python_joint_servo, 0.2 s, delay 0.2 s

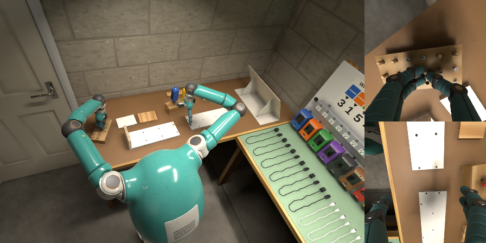R joints 92 106 -57 123 110 -93 50, 374 -362 170, 1 -1 -100, 99 -14 1, 126, tips 0 -78 143, 12 77 145, -12 77 145. L joints 121 43 -107 69 -66 75 -1, 597 140 55, -2 7 -100, 71 -70 -7, 0, tips 0 10 145, 12 -8 147, -12 -6 146. Torso joints 431. Base. Camera -363 252 1234, 50 -40 -77, -50 -85 12
right.servo_j([1.603, 1.855, -0.993, 2.141, 1.925, -1.617, 0.870])
right.gripper.move(0.126)
right.move_thumb(0.000, -0.078, 0.143)
right.move_index(0.012, 0.077, 0.145)
right.move_middle(-0.012, 0.077, 0.145)
left.servo_j([2.113, 0.754, -1.871, 1.201, -1.153, 1.314, -0.016])
left.gripper.move(0.000)
left.move_thumb(0.000, 0.010, 0.145)
left.move_index(0.012, -0.008, 0.147)
left.move_middle(-0.012, -0.006, 0.146)
torso.move(0.431)
base.move(0.000, 0.000, 0.000)

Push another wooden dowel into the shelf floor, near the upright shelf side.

right.move_thumb(0.000, -0.078, 0.144)
right.move_index(0.012, 0.076, 0.145)
right.move_middle(-0.012, 0.078, 0.144)
left.servo_j([2.129, 0.762, -1.864, 1.201, -1.147, 1.335, -0.019])
left.move_thumb(0.000, 0.006, 0.145)
left.move_index(0.012, -0.005, 0.146)
left.move_middle(-0.012, -0.007, 0.146)
